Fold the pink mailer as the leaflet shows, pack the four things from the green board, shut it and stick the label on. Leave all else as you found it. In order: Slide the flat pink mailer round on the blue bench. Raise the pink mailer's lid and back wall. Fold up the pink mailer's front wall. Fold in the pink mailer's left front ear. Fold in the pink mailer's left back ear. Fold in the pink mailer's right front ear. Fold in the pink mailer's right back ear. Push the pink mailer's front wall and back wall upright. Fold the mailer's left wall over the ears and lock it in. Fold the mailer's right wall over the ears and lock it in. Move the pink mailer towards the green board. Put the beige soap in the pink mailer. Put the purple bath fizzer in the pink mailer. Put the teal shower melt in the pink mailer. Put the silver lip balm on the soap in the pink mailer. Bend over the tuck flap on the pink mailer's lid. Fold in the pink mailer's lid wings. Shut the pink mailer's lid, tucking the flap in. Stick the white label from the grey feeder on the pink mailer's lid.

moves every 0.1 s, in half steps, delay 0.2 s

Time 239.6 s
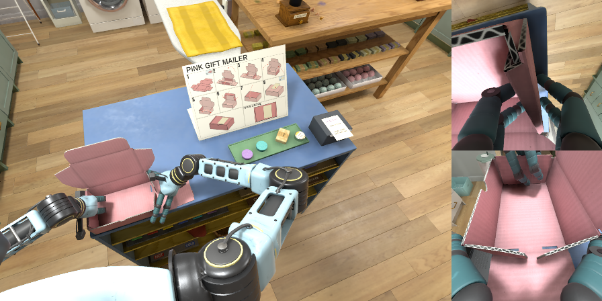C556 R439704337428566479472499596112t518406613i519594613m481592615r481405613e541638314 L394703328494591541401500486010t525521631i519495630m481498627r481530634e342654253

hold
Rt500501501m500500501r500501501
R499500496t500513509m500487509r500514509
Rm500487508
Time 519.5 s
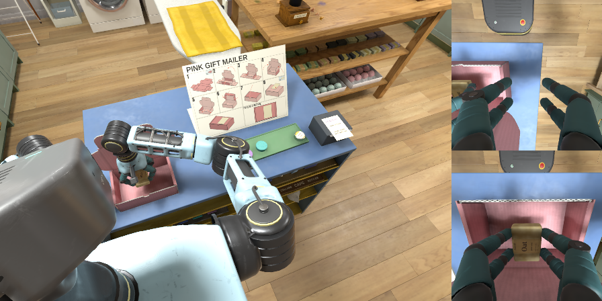C556 R431693349501600500407500464041t519472631i519529631m481528631r481471631e507643338 L398675326500600500406500465046t519531631i519469631m481469631r481531631e353636266

R504542499
hold
R502508499
hold
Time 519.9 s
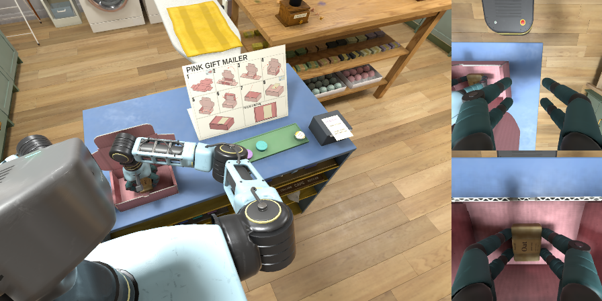C556 R431704349501600500407501464041t519472631i519529631m481528631r481471631e507646336 L398675326500600500406500465046t519531631i519469631m481469631r481531631e353636266

hold
hold
Rt500507499i500488497m500488497r500511498
Rt500502499i500496499m500496499r500504499
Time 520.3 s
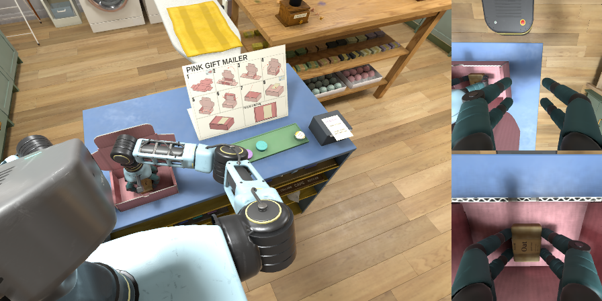C556 R431704349500600500407500464041t519471631i519528631m481528631r481471631e507647336 L398675326500600500406500465046t519531631i519469631m481469631r481531631e353636266

R501500497t500499500i500501500m500501500r500499500
Rt500497500i500503500m500503500r500497500
Rt500495500i500505500m500505500r500495500
Rt500492500i500508500m500509500r500492500
Rt500495500m500507500r500494500
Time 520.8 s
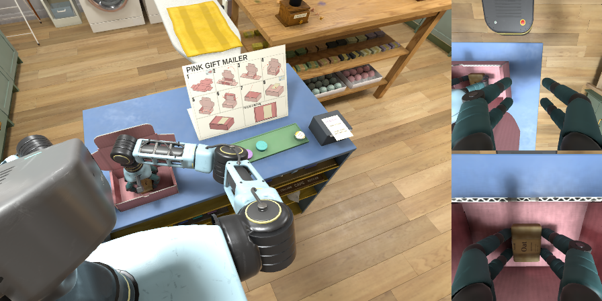C556 R431704349500600500407500464046t519469631i519530631m481530631r481469631e507647336 L398675326500600500406500465046t519531631i519469631m481469631r481531631e353636266

Ri500504500m500504500
Rr500499500
R502498499
R502496499
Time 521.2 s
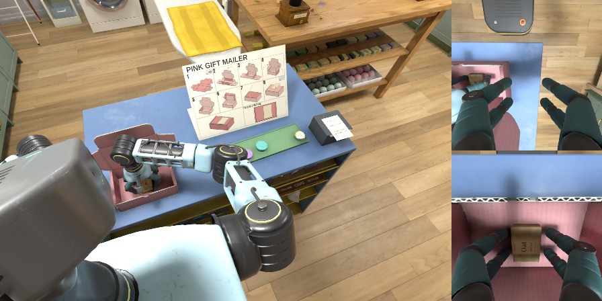C556 R431704349500600500407500464058t518463631i519537631m481537631r481463631e507647336 L398675326500600500406500465046t519531631i519469631m481469631r481531631e353636266

R502492499
R504488499
R504474499
R503458497
R503430495e502472518
R508408493
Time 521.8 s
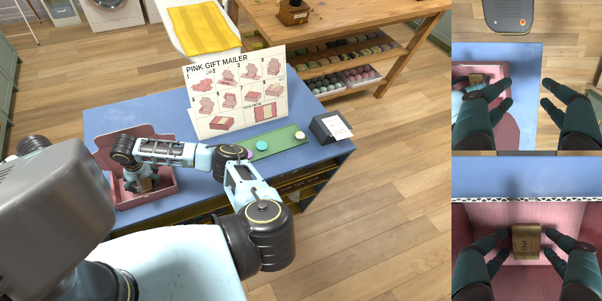C556 R431703349500600500407500464058t518463631i519537631m481537631r481463631e507646336 L398675326500600500406500465046t519531631i519469631m481469631r481531631e353636266

R523400494
R547410501
R582438517
R612468533
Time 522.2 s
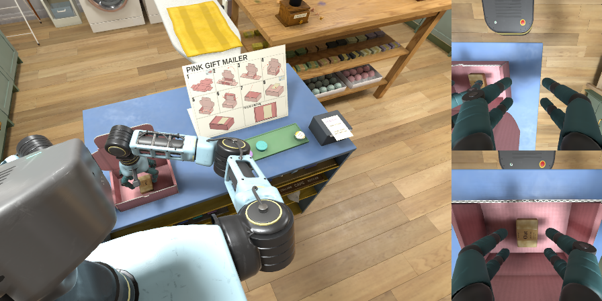C556 R432691349500600500407500464058t518463631i519537631m481537631r481463631e508642339 L397675326500600500406500465046t519531631i519469631m481469631r481531631e353636266

R635492544
R645504549
R647510551
R647510551499498498500
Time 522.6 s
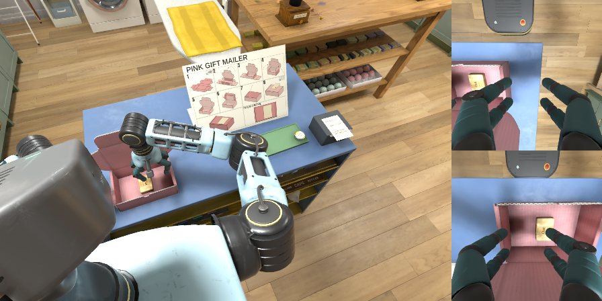C556 R446684352500600500407500464058t518463631i519537631m481537631r481463631e521640341 L397675326500600500406500465046t519531631i519469631m481469631r481531631e353636266

R645510551
R645510551
R645510551
R645510551
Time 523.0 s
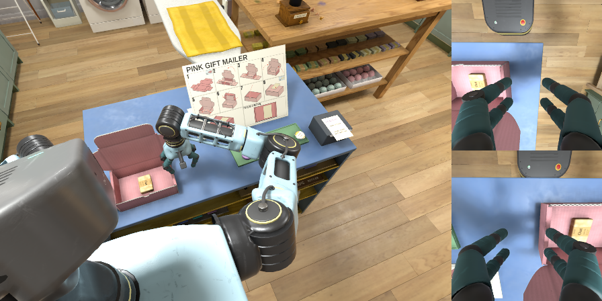C556 R468685361500600500407500464058t518463631i519537631m481537631r481463631e541638339 L398675326500600500406500465046t519531631i519469631m481469631r481531631e353636266

R645508551
R645508551500498500500
R645508551
R645510551
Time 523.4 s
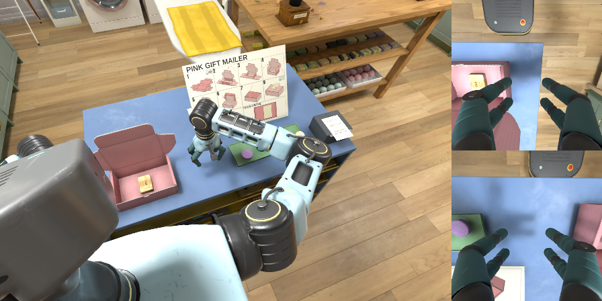C556 R490687369500600500407500463058t518463631i519537631m481537631r481463631e558634332 L398675326500600500406500465046t519531631i519469631m481469631r481531631e353636266

R643508552
R636508548501498497500
R602504534
R559502519
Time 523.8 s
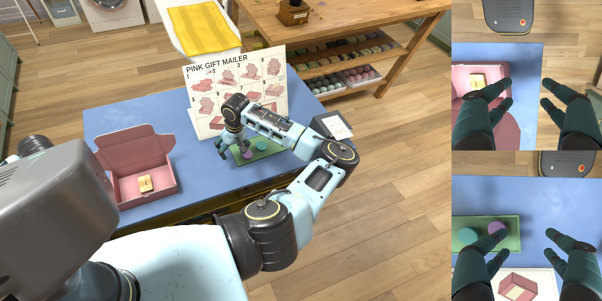C556 R515689378499600499407499463058t518463631i519537631m481537631r481463631e571627324 L398675326500600500406500465046t519531631i519469631m481469631r481531631e353636266

hold
hold
hold
hold
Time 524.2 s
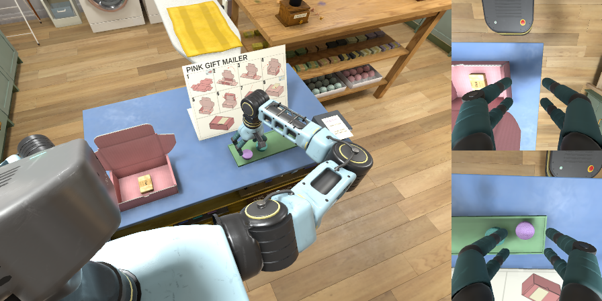C556 R525689382500600500408500462058t518463631i519537631m481537631r481463631e573625322 L398675326500600500406500465046t519531631i519469631m481469631r481531631e353636266

hold
hold
hold
R497498497
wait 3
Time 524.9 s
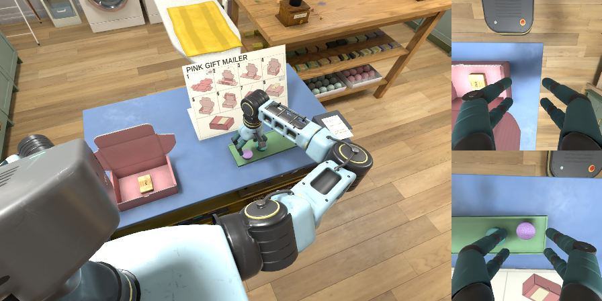C556 R525689382500600500408500462058t518463631i519537631m481537631r481463631e573625322 L398675326500600500406500465046t519531631i519469631m481469631r481531631e353636266

R497520499t500505500i500495500m500495500r500505500
R497542499e492508507
R497558499t500505500i500495500m500495500r500505500
R497560499t500505500i500495500m500495500r500505500
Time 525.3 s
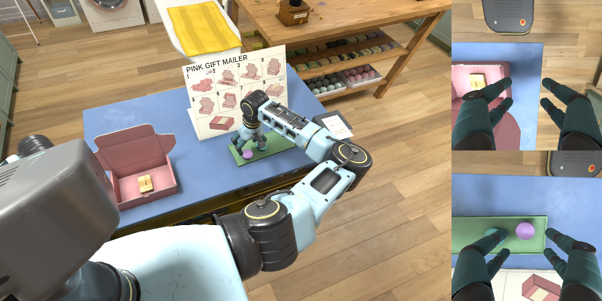C556 R525692382500600500408500462052t518466631i519534631m481534631r481466631e572626322 L398675326500600500406500465046t519531631i519469631m481469631r481531631e353636266

R497554499t500505500i500495500m500495500r500505500
R499548498t500505500i500495500m500495500r500505500
R499532498t500505500i500495500m500495500r500505500
Rt500505500i500495500m500495500r500505500
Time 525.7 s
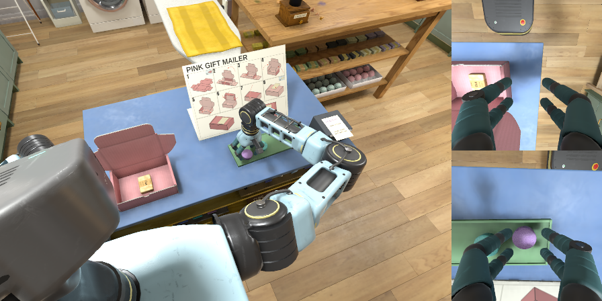C556 R525700382500600500408500462042t518471631i519530631m481530631r481470631e571627323 L398675326500600500406500465046t519531631i519469631m481469631r481531631e353636266

Rt500505500i500495500m500495500r500505500
Rt500499500i500495500m500495500r500499500
Ri500495500m500495500
Ri500495500m500495500
